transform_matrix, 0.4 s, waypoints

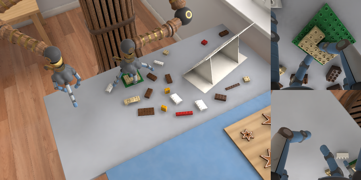R 389 -450 122, 0 0 -100, 5 100 0, 41, tips 0 -30 179, 146 0 157, 0 30 179, -146 0 157. L 431 -74 30, -1 0 -100, -100 5 1, 28, tips 0 24 178, 126 0 173, 0 -23 178, -140 0 161. Base. Camera 1342 -357 1197, -56 18 -81, 42 90 -9
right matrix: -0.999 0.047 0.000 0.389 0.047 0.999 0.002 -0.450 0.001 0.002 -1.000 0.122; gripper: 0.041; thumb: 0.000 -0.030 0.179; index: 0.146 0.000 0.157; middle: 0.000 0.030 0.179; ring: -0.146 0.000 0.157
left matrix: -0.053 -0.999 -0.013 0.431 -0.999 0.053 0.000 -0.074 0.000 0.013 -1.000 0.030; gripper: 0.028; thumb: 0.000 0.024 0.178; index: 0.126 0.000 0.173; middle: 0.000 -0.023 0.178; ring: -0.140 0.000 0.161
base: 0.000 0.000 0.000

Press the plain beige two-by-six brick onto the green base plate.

right matrix: -0.999 0.051 0.002 0.389 0.051 0.999 0.000 -0.449 -0.002 0.000 -1.000 0.122; index: 0.147 0.000 0.156; middle: 0.000 0.031 0.179; ring: -0.147 0.000 0.157
left matrix: -0.053 -0.999 -0.013 0.431 -0.999 0.053 0.000 -0.074 0.000 0.013 -1.000 0.028; gripper: 0.038; thumb: 0.000 0.031 0.178; index: 0.132 0.000 0.169; middle: 0.000 -0.030 0.177; ring: -0.142 0.000 0.160
